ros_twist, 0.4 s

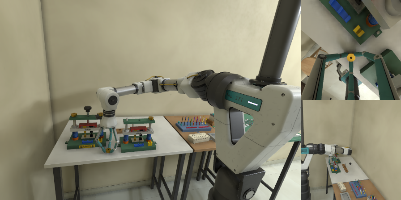R 428 -391 16, 0 0 -100, -96 -27 0, 24, tips 0 -17 199, 16 9 199, -16 10 199. Base. Camera 445 305 515, -30 -91 -28, -96 28 10

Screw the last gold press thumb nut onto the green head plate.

twist: {linear: {x: 0.001, y: -0.001, z: -0.001}, angular: {x: 0.00, y: 0.00, z: 0.00}}
gripper: {position: 0.009}
thumb: {thumb_x: 0.000, thumb_y: 0.000, thumb_z: 0.000}
index: {index_x: 0.000, index_y: 0.000, index_z: 0.000}
middle: {middle_x: 0.000, middle_y: 0.000, middle_z: 0.000}
cmd_vel: {linear: {x: 0.000, y: 0.000}, angular: {z: 0.000}}
